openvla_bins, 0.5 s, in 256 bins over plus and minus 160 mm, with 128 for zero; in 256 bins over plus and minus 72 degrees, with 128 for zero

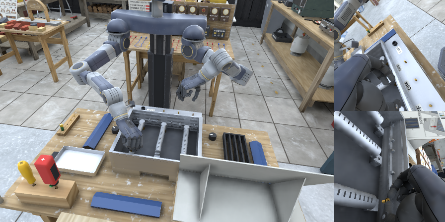R -148 165 865, -16 95 27, 86 27 -43, 0, tips 17 35 106, 19 55 108, 7 43 71, -10 40 63, -22 40 57. L 100 -60 971, -3 79 61, 99 12 -10, 35, tips 15 -22 124, 24 -72 125, 6 -72 125, -10 -40 66, -21 -39 59. Base. Camera 761, 4 -79 -61

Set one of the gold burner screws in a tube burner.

127 130 129 129 128 128 0 128 128 128 128 128 128 128 128 128 128 128 128 128 128 128 128 128 128 128 128 128 92 128 128 128 128 128 128 128 128 128 128 128 128 128 128 128 128 128 128
